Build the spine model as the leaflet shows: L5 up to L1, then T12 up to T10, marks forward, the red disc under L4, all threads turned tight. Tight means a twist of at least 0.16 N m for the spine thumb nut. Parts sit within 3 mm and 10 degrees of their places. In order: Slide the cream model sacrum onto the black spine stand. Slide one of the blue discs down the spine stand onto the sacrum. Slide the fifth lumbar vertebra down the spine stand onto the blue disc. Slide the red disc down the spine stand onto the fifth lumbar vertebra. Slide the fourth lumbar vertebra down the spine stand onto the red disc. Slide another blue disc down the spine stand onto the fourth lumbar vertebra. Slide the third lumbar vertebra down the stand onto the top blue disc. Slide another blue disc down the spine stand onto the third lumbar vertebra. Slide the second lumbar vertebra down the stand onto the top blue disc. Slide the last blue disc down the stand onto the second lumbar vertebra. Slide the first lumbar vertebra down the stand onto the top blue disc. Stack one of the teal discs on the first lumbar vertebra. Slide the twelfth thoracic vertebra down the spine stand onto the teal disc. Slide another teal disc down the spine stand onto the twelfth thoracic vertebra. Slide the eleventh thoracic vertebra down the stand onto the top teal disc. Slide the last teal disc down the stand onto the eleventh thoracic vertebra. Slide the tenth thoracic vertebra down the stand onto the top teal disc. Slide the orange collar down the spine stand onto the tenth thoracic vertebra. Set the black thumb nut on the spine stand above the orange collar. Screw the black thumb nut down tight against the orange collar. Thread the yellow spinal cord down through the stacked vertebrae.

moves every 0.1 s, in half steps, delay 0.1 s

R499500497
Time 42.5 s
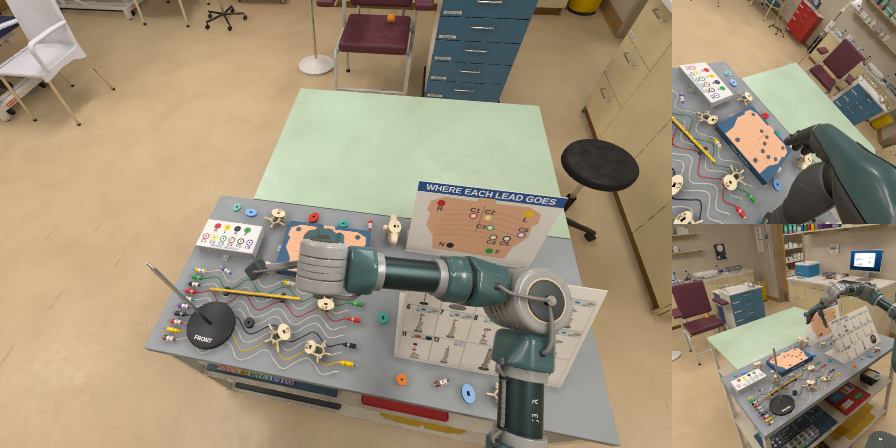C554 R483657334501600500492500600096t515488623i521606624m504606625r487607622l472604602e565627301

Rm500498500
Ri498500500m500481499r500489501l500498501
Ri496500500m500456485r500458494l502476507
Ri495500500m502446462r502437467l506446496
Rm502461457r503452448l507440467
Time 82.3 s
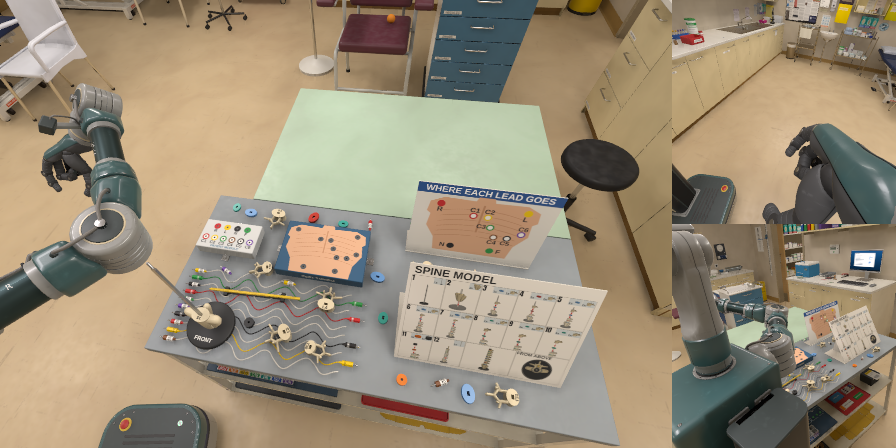C554 R340642380489587451402500522042t515507619i515586619m506544574r490540566l478539560e399614326

B523534470
B520529474
B517524479
B513519483
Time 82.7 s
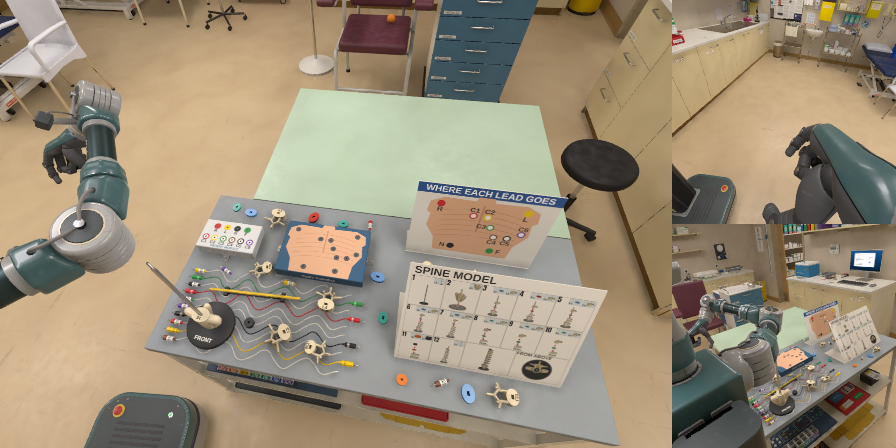C554 R337642385485587453405500530042t515507619i515586619m506544574r490540566l478539560e391614326

B509513488
B504507493
B502503497
B502502498
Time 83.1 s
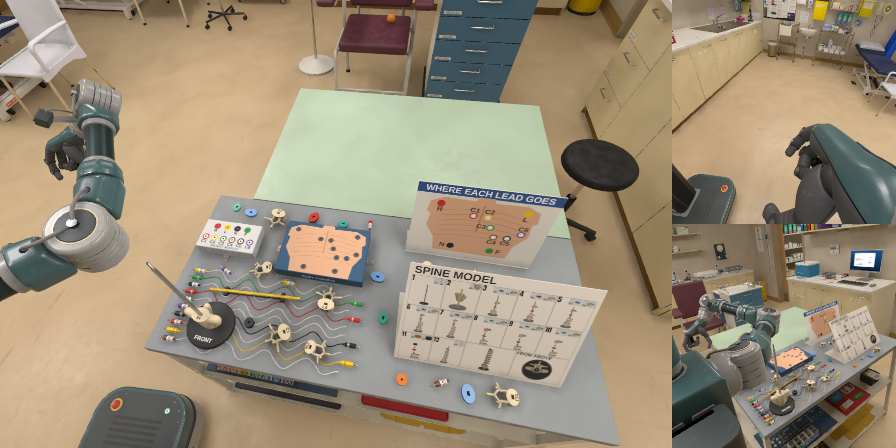C554 R336642387484587453406500533042t515507619i515586619m506544574r490540566l478539560e388614327

B505503496
B509505492
B514507489
B518509486
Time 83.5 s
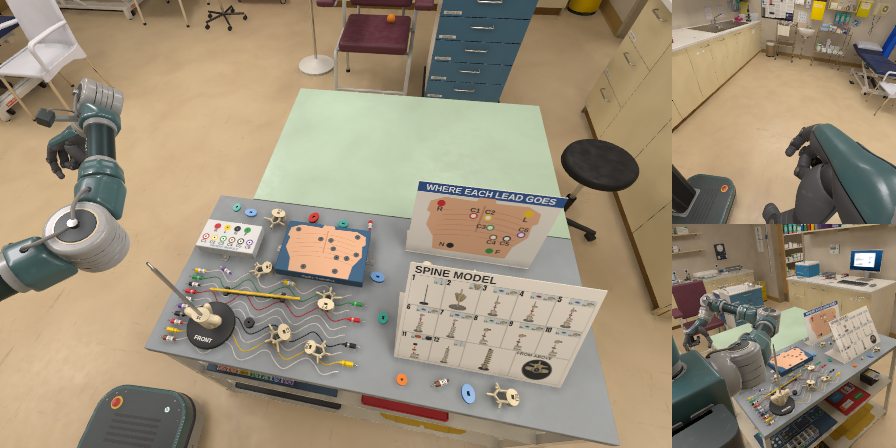C554 R337642388483587453406500534042t515507619i515586619m506544574r490540566l478539560e388614328

B520511483
B523513480
B526515478
B530516475
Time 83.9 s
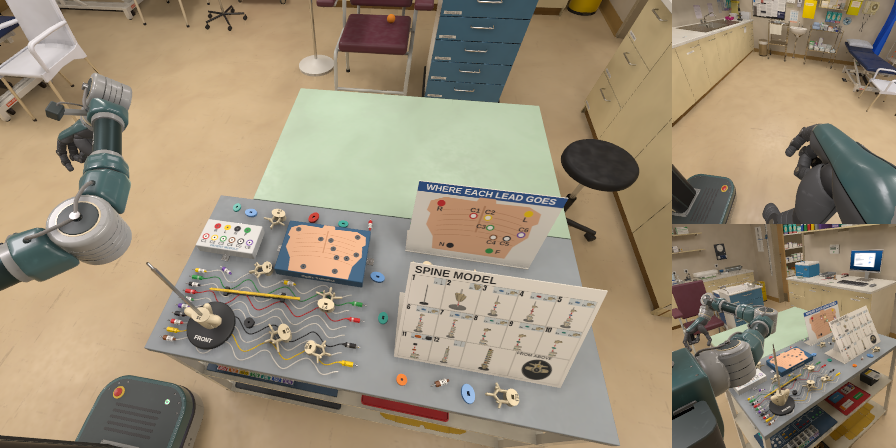C554 R340642394481587454408500539042t515507619i515586619m506544574r490540566l478539560e387614331

B533517473
B536518470
B539520468
B541522465
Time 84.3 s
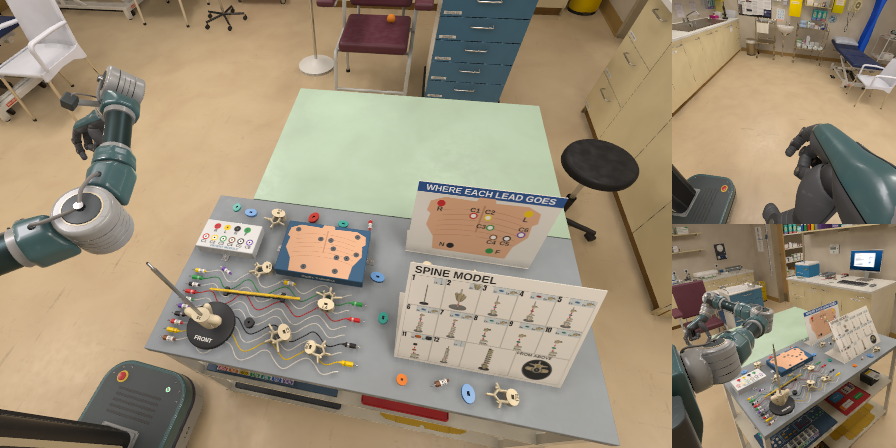C554 R344642404477587456411500546042t515507619i515586619m506544574r490540566l478539560e387614337

B544523463
B546524462
B549525460
B550526458
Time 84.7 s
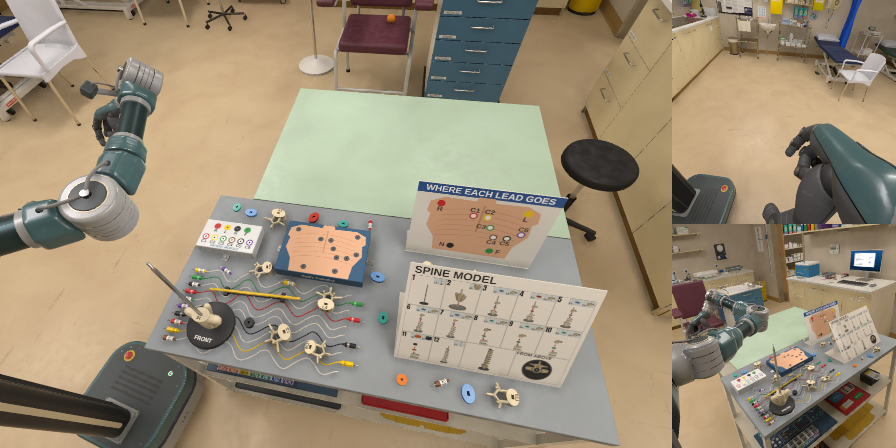C554 R351642415473587459417500555042t515507619i515586619m506544574r490540566l478539560e387614344

B552526456
B554527455
B556528454
B557529453
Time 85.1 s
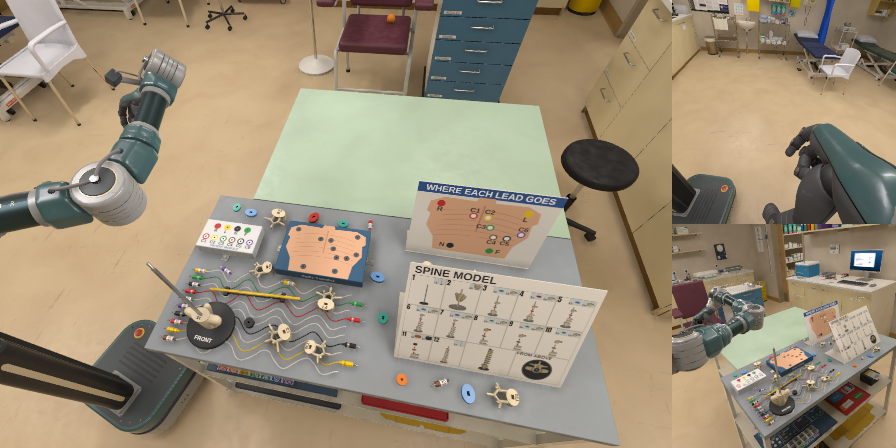C554 R362642427468587462424500565042t515507619i515586619m506544574r490540566l478539560e388614352

B558529452
B559529452
B559529451
B559530451
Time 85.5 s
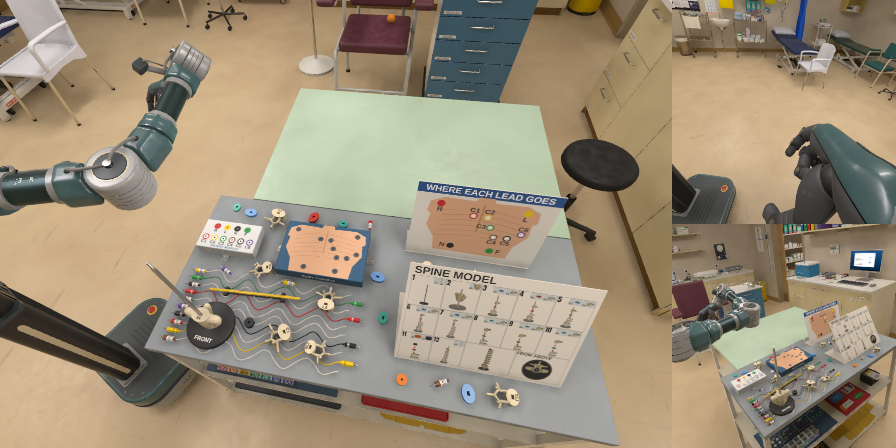C554 R375642440463587467434500575042t515507619i515586619m506544574r490540566l478539560e390614361

B559530450
B559530451
B559530451
B559529452
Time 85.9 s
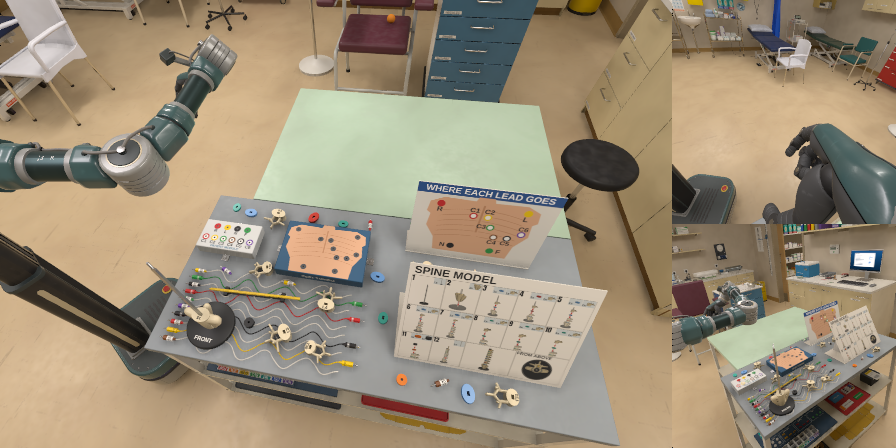C554 R389642450458587473445500584042t515507619i515586619m506544574r490540566l478539560e393614370

B558529452
B557528453
B555528454
B554527455
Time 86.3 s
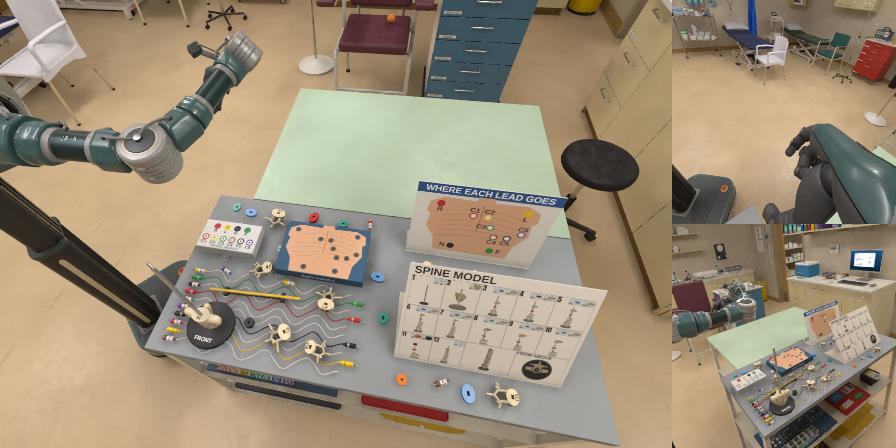C554 R405642458455587479457500590042t515507619i515586619m506544574r490540566l478539560e398614378

B552527456
B551526458
B549525460
B547524462
